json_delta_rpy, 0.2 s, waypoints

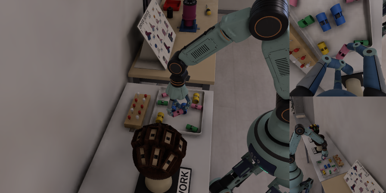R 267 -320 58, 0 -6 -100, 4 100 -6, 51, tips 0 28 102, 32 17 147, -31 19 147. Base. Camera 738 389 867, -31 -69 -65, -89 46 -5

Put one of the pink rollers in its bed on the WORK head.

{"arm": {"position": {"x": 3.4, "y": 26.1, "z": 44.7}, "rotation": {"roll": -3.6, "pitch": 1.9, "yaw": 2.5}, "grip": 0.25, "index": {"index_x": -4.2, "index_y": -0.6, "index_z": -0.9}, "middle": {"middle_x": 4.3, "middle_y": -0.8, "middle_z": -1.0}}}
